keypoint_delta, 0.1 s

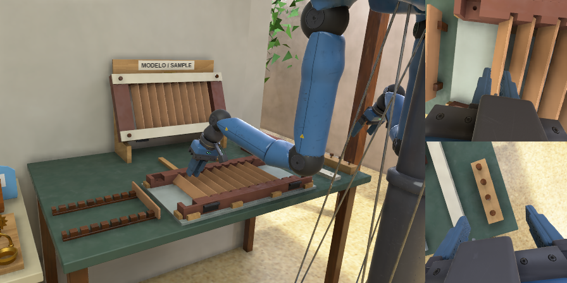R 676 377 1466, -22 85 47, 90 0 43, 94. L -45 473 1150, -38 91 17, 82 24 52, 19. Base. Camera 558, 2 30 96, 100 -5 0

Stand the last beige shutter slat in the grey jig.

R500500500 L452496469512500509512506508 B500500500
